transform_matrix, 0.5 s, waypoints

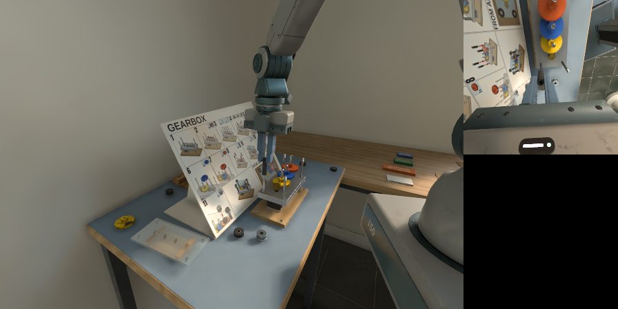R 391 -199 1017, 2 5 -100, -94 34 0, 12. Base. Camera 345 320 1231, 24 -90 -37, -97 -25 -1
matrix: -0.342 -0.939 0.019 0.391 -0.938 0.343 0.051 -0.199 -0.055 -0.001 -0.999 1.017; gripper: 0.012
base: 0.000 0.000 0.000

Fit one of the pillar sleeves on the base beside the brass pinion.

matrix: -0.343 -0.939 0.014 0.392 -0.939 0.343 0.032 -0.199 -0.035 -0.002 -0.999 1.013; gripper: 0.000
